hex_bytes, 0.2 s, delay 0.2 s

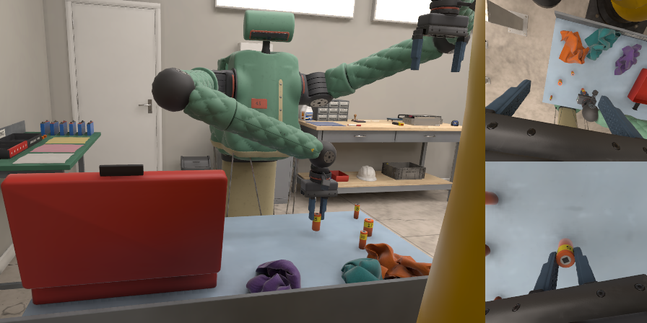R 262 435 1128, 0 100 0, -98 0 -21, 26. L 488 -48 949, 0 100 0, -97 0 -22, 110. Base. Camera 504, 1 22 97, 100 -4 0

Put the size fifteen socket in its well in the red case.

8379186C7802807818FFF8047FC803800800800000800800800
